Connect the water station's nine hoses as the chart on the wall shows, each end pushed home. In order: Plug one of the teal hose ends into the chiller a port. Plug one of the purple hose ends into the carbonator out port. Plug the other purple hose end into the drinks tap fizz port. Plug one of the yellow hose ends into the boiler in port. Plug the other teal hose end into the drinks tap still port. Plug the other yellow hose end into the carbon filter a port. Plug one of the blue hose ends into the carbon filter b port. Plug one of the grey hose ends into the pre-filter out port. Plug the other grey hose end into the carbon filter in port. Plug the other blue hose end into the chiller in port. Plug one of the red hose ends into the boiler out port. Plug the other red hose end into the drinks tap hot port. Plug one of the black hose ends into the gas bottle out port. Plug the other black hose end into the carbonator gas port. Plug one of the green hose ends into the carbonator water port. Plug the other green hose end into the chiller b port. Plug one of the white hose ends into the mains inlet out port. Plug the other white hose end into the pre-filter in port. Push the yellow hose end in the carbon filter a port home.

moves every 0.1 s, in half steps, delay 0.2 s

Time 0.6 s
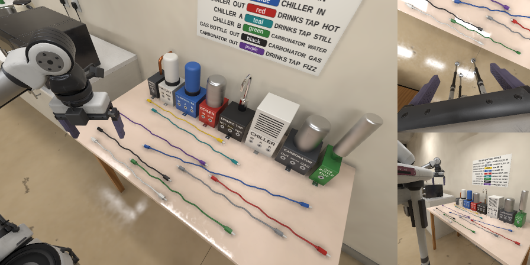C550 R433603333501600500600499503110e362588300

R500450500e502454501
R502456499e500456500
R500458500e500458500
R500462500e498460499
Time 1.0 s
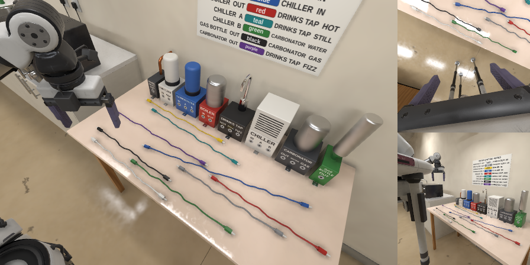C550 R433592333501600500600499502110e362578300

R500474500e496466499
hold
hold
hold
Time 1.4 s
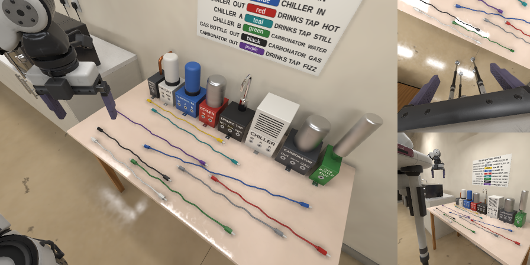C550 R434585333501600500600499503110e362570300

hold
hold
hold
R502502499499500498500
R506506498497498495500
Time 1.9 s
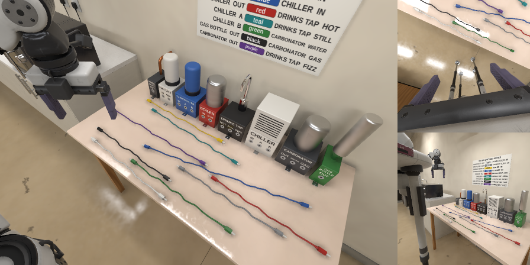C550 R434585333501600500600499503110e362570300

R510510497494498491500e493504498
R514516496491496488500e490504494
R519520493489494482500e486508493
R523522492486492479500e483514492
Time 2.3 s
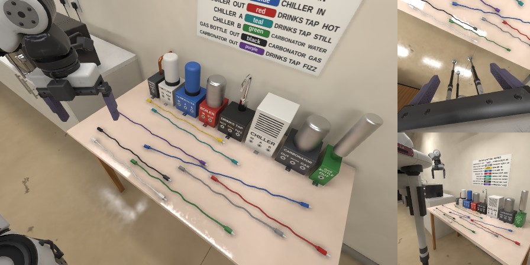C550 R435587332505600497600495504110e361570300

R528522490483490474500e481516491
R534522489478486471500e478518489
R536520488474482466500e474522488
R540514487471478462500e471524485
